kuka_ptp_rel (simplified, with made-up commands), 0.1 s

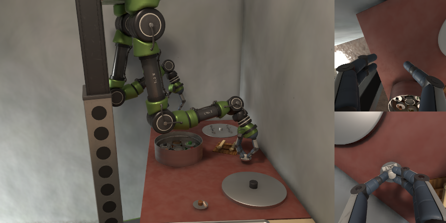R joints -4 1 98 -33 -75 -124, 514 -245 848, 0 0 -100, -65 76 0, 6, tips 0 -11 144, 12 12 146, -12 12 146. L joints 12 -23 140 21 -95 139, 313 249 964, -14 11 -98, 81 -56 -18, 58, tips 0 38 145, 12 -37 147, -12 -37 147. Torso joints 691. Base. Camera -135 -1310 1448, 24 92 -30, 96 -26 -3

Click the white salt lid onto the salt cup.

R: PTP_REL {A1 -1.39, A2 -0.93, A3 4.32, A4 -0.59, A5 -3.95, A6 -0.13}
R: GRIP(0.0)
L: GRIP(58.9)
